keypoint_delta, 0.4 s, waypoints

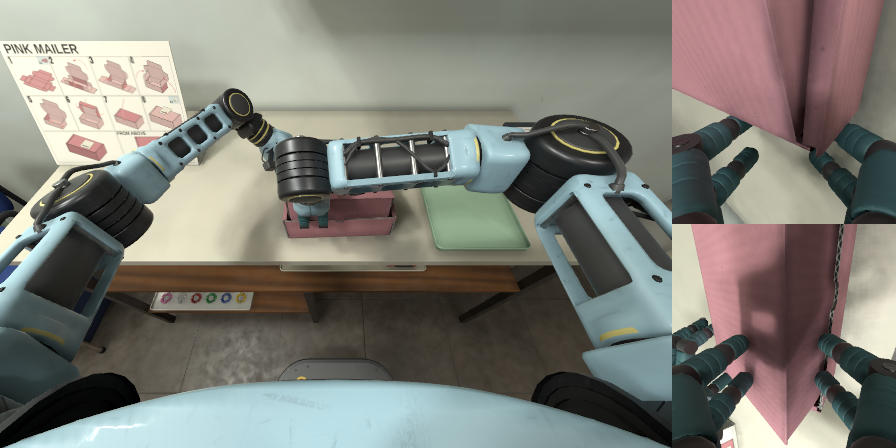R -46 412 332, -2 87 49, 4 49 -87, 55, tips 18 -36 131, 19 35 131, -19 35 132, -19 -36 131. L -82 473 492, 61 79 3, -79 61 -4, 46, tips 18 31 130, 19 -31 131, -19 -30 131, -19 30 131. Base. Head 0 56. Camera 1280, 0 83 55, 100 0 0

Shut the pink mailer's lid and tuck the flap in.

R501506498499507499500508471t500493500i500507500m500507500r500491500 L499501500501500499501500499t501500501i500500500m500500500r500500500 B500500500
